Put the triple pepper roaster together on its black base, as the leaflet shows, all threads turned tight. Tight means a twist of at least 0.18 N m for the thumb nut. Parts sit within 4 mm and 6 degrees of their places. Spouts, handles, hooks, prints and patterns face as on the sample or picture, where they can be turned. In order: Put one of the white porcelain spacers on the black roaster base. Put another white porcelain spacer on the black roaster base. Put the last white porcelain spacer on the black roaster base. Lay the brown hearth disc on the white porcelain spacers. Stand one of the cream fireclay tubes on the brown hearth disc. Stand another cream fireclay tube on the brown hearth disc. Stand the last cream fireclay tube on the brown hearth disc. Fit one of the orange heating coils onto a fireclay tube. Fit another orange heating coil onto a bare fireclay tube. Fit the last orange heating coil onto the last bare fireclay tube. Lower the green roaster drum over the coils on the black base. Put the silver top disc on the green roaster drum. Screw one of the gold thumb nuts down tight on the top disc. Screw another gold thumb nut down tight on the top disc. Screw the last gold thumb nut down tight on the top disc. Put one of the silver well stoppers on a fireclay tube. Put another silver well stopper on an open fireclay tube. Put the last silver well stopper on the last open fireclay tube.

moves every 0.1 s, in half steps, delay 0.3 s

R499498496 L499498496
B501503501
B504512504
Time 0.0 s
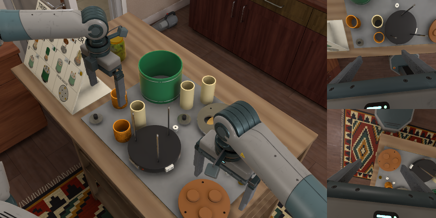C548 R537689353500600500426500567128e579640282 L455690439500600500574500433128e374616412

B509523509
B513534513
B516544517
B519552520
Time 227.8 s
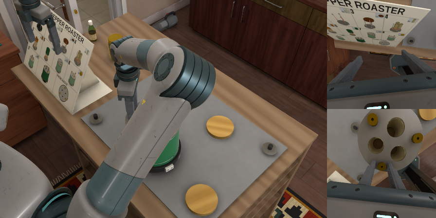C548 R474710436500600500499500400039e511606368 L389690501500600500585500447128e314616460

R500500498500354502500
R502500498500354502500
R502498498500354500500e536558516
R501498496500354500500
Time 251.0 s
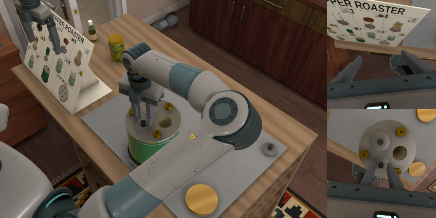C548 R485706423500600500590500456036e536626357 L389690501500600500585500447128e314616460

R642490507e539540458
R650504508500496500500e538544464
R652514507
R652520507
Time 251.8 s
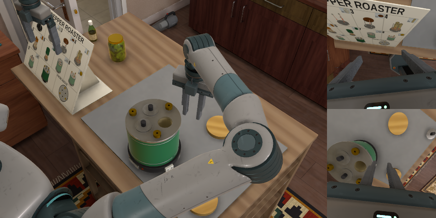C548 R527702426499600500590501457036e546635343 L389690501500600500585500447128e314616460

R649538510
R644544509500496498500
R642550509
R638558510
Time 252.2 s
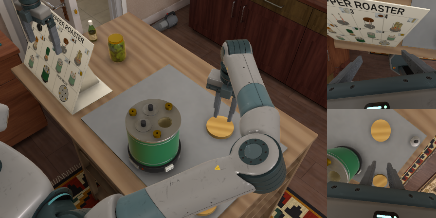C548 R553707428499600500591501459036e550642343 L389690501500600500585500447128e314616460

R634568511501498496500
R626582510
R614596509501498496500
R595608506
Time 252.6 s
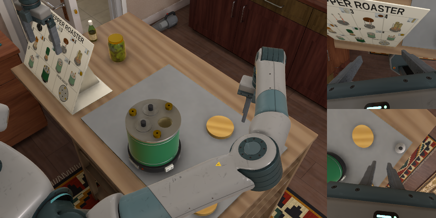C548 R578716430498600500592501461036e551650348 L389690501500600500585500447128e314616460

R571616507502498498500
R545604503
R523582504
R509550502
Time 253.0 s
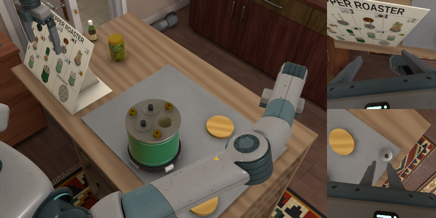C548 R597733431499600500592501462036e551662358 L389690501500600500585500447128e314616460

hold
R498506498
hold
hold
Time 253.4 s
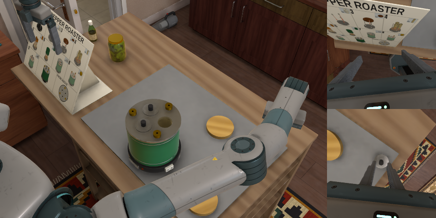C548 R602747432499600500593501462036e551671363 L389690501500600500585500447128e314616460

hold
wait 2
R496496499
hold
hold
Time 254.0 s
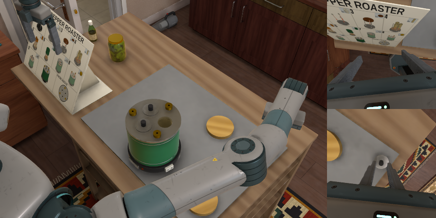C548 R602747432500600500593500462036e551672363 L389690501500600500585500447128e314616460

R496498499
hold
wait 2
R497508496
R499518494
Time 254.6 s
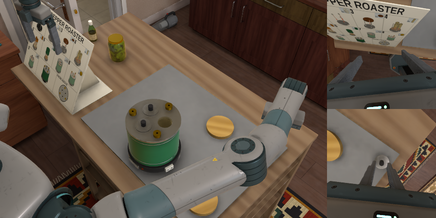C548 R601747432500600500593500462036e551672363 L389690501500600500585500447128e314616460

R499532494
R499538496
R497536496
R498528498
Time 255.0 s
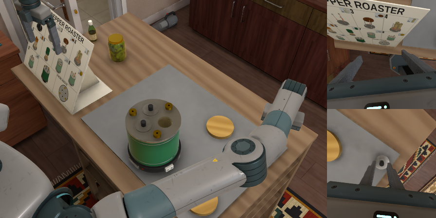C548 R601749432500600500593500462036e551672362 L389690501500600500585500447128e314616460

hold
hold
hold
hold
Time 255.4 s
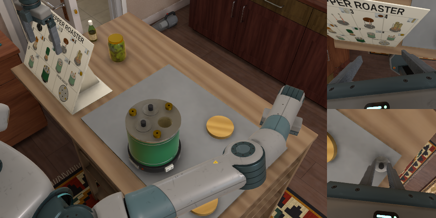C548 R601755432500600500593500462036e552676362 L389690501500600500585500447128e314616460

R498498498500500500477
hold
hold
hold
R497490496e496496513
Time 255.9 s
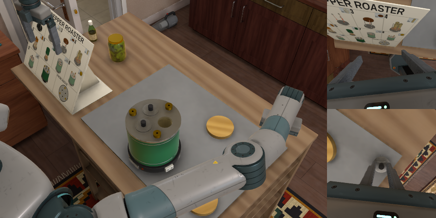C548 R601756432500600500593500462021e552676363 L389690501500600500585500447128e314616460

R497474496e496488511
R491444498e497470505
R481408498e497450494
R460380495
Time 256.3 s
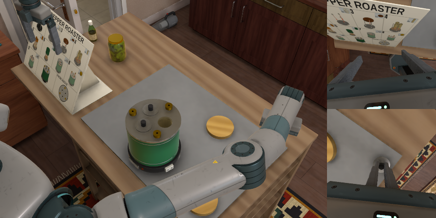C548 R601755432500600500593500462017e552676363 L389690501500600500585500447128e314616460

R436368494
R411372493498502500500
R391386493
R375402494498504502500
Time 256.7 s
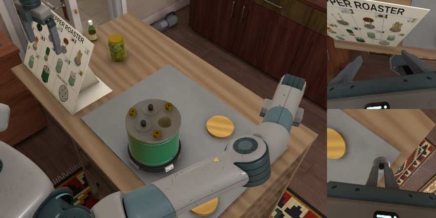C548 R597740432500600500593500462017e552667360 L389690501500600500585500447128e314616460

R362416492
R354426492500504502500
R349436490500504502500e489450476
R346446491500504502500e485450485
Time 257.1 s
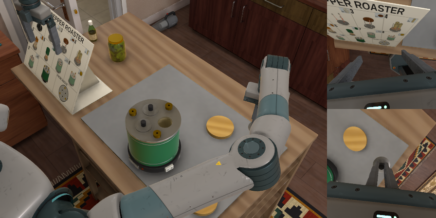C548 R582723431501600500592499461017e552654350 L389690501500600500585500447128e314616460

R344452491498504502500
R342458492498504502500
R340460492500504502500
R340464492500504502500e473454519
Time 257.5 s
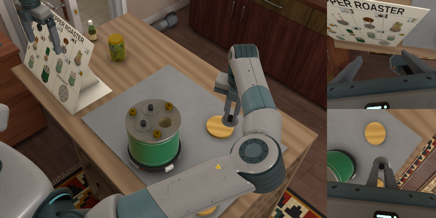C548 R554710430501600501591499459017e550645344 L389690501500600500585500447128e314616460

R339470490500504502500e469452528
R347478491498504502500e466456535
R364490492e469466539
R393506494
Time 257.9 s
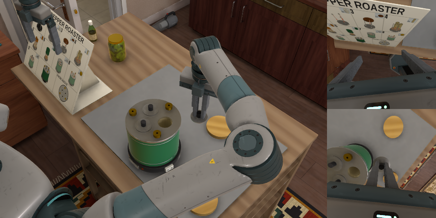C548 R527704428501600501590499457017e547637344 L389690501500600500585500447128e314616460

R428518496500502502500
R459520498
hold
R493504497
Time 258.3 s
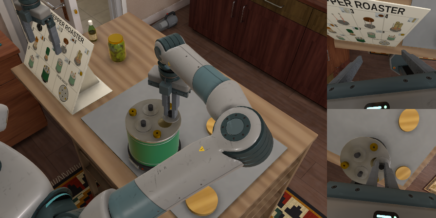C548 R505703427501600500589499455017e541630350 L389690501500600500585500447128e314616460

hold
hold
hold
hold
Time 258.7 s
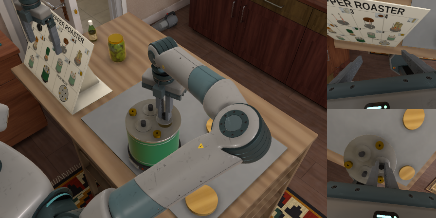C548 R502705427500600500589500455017e541630352 L389690501500600500585500447128e314616460

hold
R502498498
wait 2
R503502495
R505506495
R503512495
R502516498
R500518498
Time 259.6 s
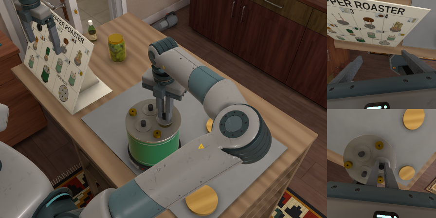C548 R502706427500600500589500455017e541630352 L389690501500600500585500447128e314616460

R500518498
R500512498
hold
hold
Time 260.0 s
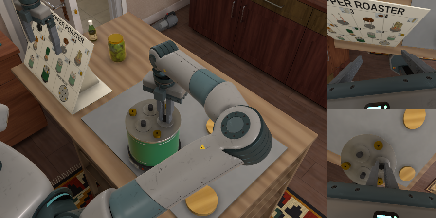C548 R502708427500600500589500455017e542631352 L389690501500600500585500447128e314616460

R502500498500500500500
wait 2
R502500498500500500540
R502500498500500500540
R499500496500500500539
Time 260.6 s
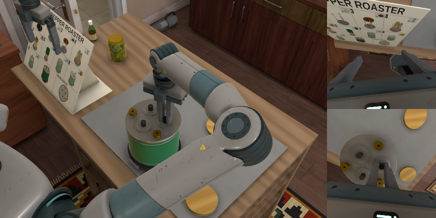C548 R502710427500600500589500455017e542632352 L389690501500600500585500447128e314616460

hold
hold
R500496498
R500490498
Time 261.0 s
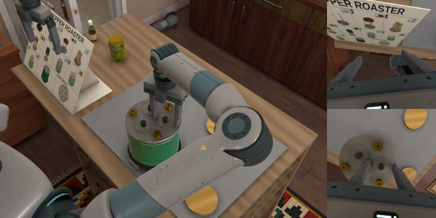C548 R502710427500600500589500455071e542633352 L389690501500600500585500447128e314616460

R500478498
R506462487
R516442468
R532428445e508482437
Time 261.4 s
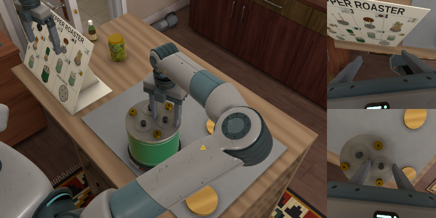C548 R502709427500600500589500455070e542632352 L389690501500600500585500447128e314616460

R544416424e512484414
R554414408e514490402
R558416401e515498397
R556426408
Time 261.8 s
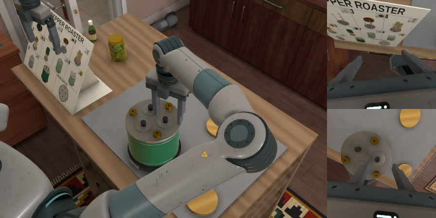C548 R506699421500600500589500455070e542630346 L389690501500600500585500447128e314616460

R546442420
R535462438
R524482457
R515496473
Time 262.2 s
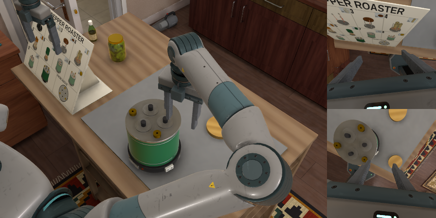C548 R515686406500600501589501455070e545629328 L389690501500600500585500447128e314616460

hold
hold
hold
hold
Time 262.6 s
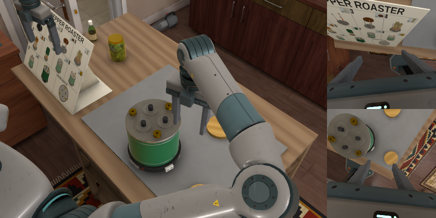C548 R520683399500600500589500455070e546631319 L389690501500600500585500447128e314616460

hold
hold
hold
hold
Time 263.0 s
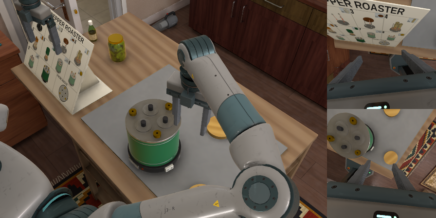C548 R520683398500600500589500455070e547631319 L389690501500600500585500447128e314616460

hold
hold
hold
hold
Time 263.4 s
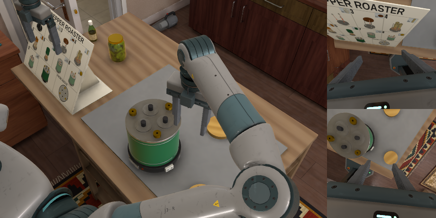C548 R520683398500600500589500455070e547631319 L389690501500600500585500447128e314616460

done
